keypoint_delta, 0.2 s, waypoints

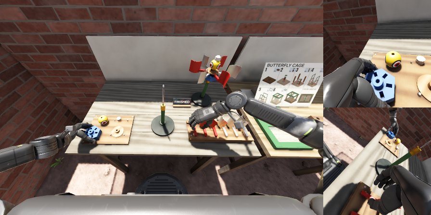R 198 509 288, 1 100 -1, -100 1 1, 34, tips 15 22 124, 21 72 125, 4 71 125, -12 72 122, -28 74 109. L -405 577 290, 41 89 23, 49 0 -87, 85, tips 15 8 124, 21 -92 125, 4 -91 125, -12 -96 121, -28 -84 109. Base. Head 0 50. Camera 612, 0 77 64, 100 0 0

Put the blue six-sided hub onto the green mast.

R500538499496500502504500502t500500500i500499500r500501500l500500500 L501501499491501518510500483t500482503i500509501m500505500r499509500l500496500 B499500500 E500498
